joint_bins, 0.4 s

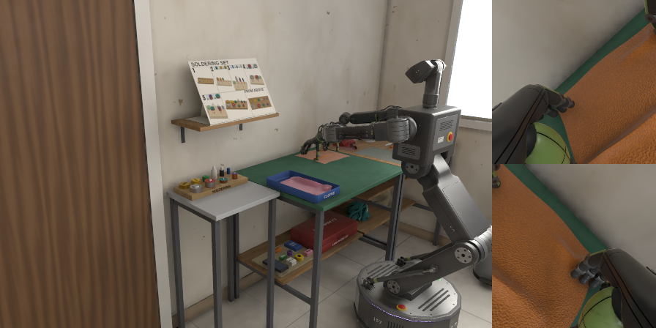R joints 83 14 -95 37 -96 52 -166, 697 -158 21, -14 -4 -99, 97 20 -14, 70, tips 15 4 124, 21 89 126, 4 89 125, -13 90 121, -28 91 109. L joints 78 11 -92 58 44 -54 61, 682 39 20, 11 1 -99, -99 4 -11, 92, tips 14 4 125, 21 -102 125, 4 -104 125, -13 -103 122, -28 -101 104. Torso joints 363. Base. Camera -854 1781 711, 74 -59 -31, -62 -78 0

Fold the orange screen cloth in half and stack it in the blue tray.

128 128 128 128 128 128 128 196 128 128 128 128 128 128 128 128 128 128 128 128 128 128 128 128 132 128 140 124 122 135 255 129 130 127 128 128 128 128 128 128 128 128 128 128 128 128 128 128 128 128
